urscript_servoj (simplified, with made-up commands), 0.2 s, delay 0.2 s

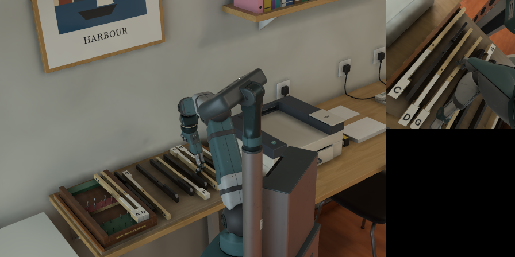R joints 43 31 85 63 168, 476 -404 70, 52 -32 -80, -68 41 -60, 96, tips 15 -36 106, 24 130 106, 1 130 107. Torso joints 476. Base. Camera -565 1290 1233, 46 -76 -47, -87 -49 -5
servoj([0.7564, 0.5481, 1.4853, 1.1042, 2.9320])
rq_move(0)
set_thumb([0.015, -0.036, 0.106])
set_index([0.024, 0.130, 0.106])
set_middle([0.001, 0.130, 0.107])
set_torso([0.476])
set_base([0.000, 0.000, 0.0000])

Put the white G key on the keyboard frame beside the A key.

servoj([0.7531, 0.5065, 1.4317, 1.1998, 2.9310])
set_thumb([0.016, -0.037, 0.106])
set_index([0.016, 0.130, 0.107])
set_middle([0.008, 0.130, 0.108])
set_base([0.000, 0.000, 0.0002])
